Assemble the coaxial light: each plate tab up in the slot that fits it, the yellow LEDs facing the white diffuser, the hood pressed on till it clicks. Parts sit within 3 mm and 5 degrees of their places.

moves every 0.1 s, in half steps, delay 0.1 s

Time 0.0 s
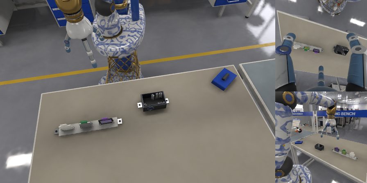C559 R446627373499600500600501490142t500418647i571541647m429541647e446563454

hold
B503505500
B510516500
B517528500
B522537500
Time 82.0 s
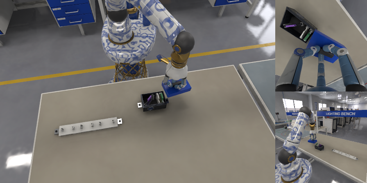C559 R532670357501600500596500529012t500488645i512507646m487508646e479577411

R402502471501518503500
R422502475501514503500
R447502483502510501500
R471500491
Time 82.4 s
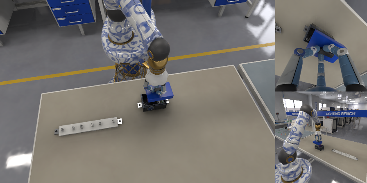C559 R512670351500600500599500517012t500488645i512507646m487508646e471575413

hold
R498498499499500502500
hold
R500502500498500499500
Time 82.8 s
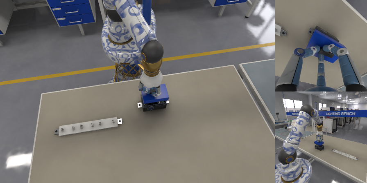C559 R509670350500600500599500515012t500488645i512507646m487508646e470575413

R496514501497500497500
R492526499497500495500
R492532499497500495500t500521487i471485477m530484476
R498530499
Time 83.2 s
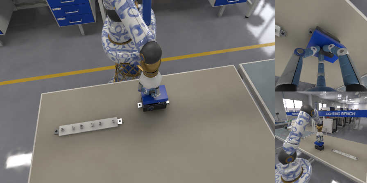C559 R508672349501600499599499515012t500488645i512507646m487508646e469575413

R500524500
R500518500
R499510502
hold
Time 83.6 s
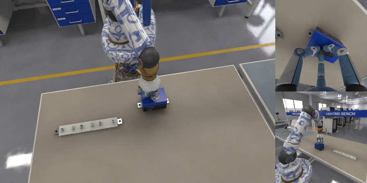C559 R508679349503600498599497515012t500488645i512507646m487508646e469576411

hold
hold
R500506500
R500512500
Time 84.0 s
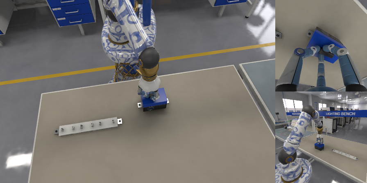C559 R508679349503600498599497515012t500488645i512507646m487508646e469576411

R498518499
R500522500
R500522500t500522487i472483479m529483478
hold
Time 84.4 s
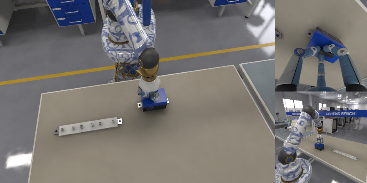C559 R508680349503600498599497515011t500489645i512508645m487508646e469577410

R500512500
R500504500
hold
R497502501
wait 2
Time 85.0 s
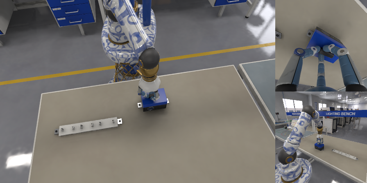C559 R508679349503600498599497515011t500489645i512508645m487508646e469577411

R500498500
R500494500
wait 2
Rt500525483i469482474m532482474
R499498502t500520488i474485481m527485481
Rt500507496i490495495m510494495
R500500500t500499500i501500500m499500500
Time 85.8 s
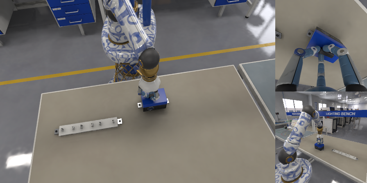C559 R508679349503600498599497515011t500489645i512507645m487508646e469577411

Rt500499500i501501500m499501500
Rt500498500i501501500m499501500
Rt500498500i501501500m499501500
R500498500t500498500
R499486502t500490500i507504500m493504499
R500468500t500484501i512507500m489506500
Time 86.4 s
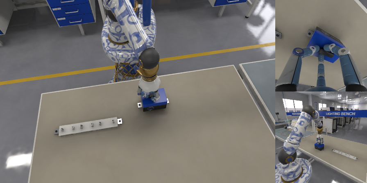C559 R508679349503600498599497515018t500486646i515508646m484509647e469577411

R500448500t500487501i510506500m491506500
R500434500m495503501
R499426502
R499426502
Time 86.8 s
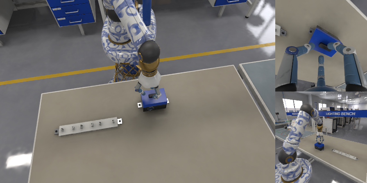C559 R508669349503600498599497515043t500471647i525515646m474515646e469574415

R500438500
R500456500
R498478499
R499492497
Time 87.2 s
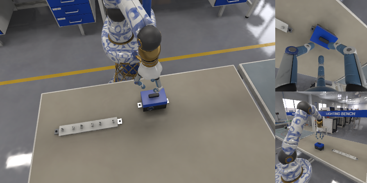C559 R508657350503600498599497515044t500470647i526515646m474515647e469571419

hold
hold
R499500502
hold
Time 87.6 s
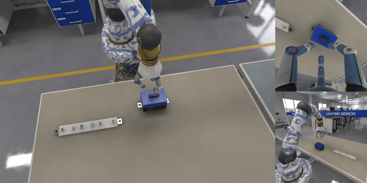C559 R508656349503600498599497515044t500470647i526515646m474515647e469571419

hold
hold
hold
R500500500
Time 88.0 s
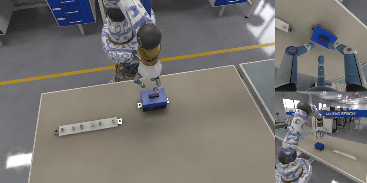C559 R508656349503600498599497515044t500470647i526515646m474515647e469571419

hold
hold
hold
hold
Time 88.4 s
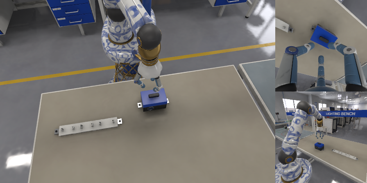C559 R508656349503600498599497515044t500470647i526515646m474515647e469571419

done
